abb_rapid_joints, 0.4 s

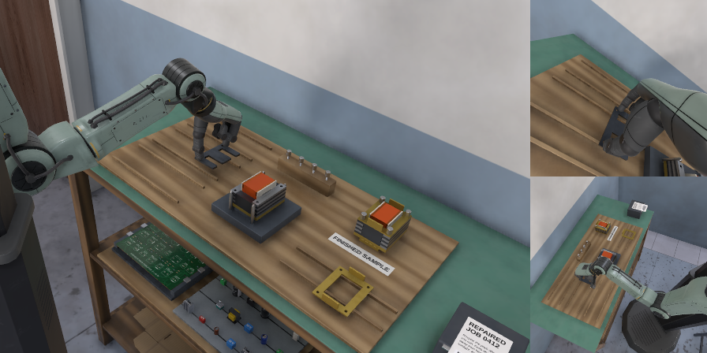R joints 59 4 105 8 -73 -8, 392 -415 68, 4 4 -100, 64 -77 -1, 47, tips 20 11 149, 19 100 150, 8 54 76, -14 52 67. Torso joints 752. Base. Camera -632 -324 744, 79 -18 -59, -16 -98 9
MoveAbsJ [58.6,4.0,104.7,8.0,-72.8,-7.6], vmax, fine, tool0;
g_MoveTo 46.9;
Set_thumb [19.8,11.0,148.8];
Set_index [19.4,99.9,150.1];
Set_middle [8.0,54.1,75.8];
Set_ring [-13.6,52.2,67.0];
Set_torso [752.3];
Set_base [0.0,0.0,0.0];

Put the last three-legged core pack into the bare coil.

MoveAbsJ [71.2,3.0,112.7,16.8,-82.1,-16.8], vmax, fine, tool0;
g_MoveTo 31.8;
Set_thumb [21.5,41.4,144.5];
Set_index [22.3,70.0,145.7];
Set_middle [8.0,53.3,76.3];
Set_ring [-13.6,52.2,66.9];
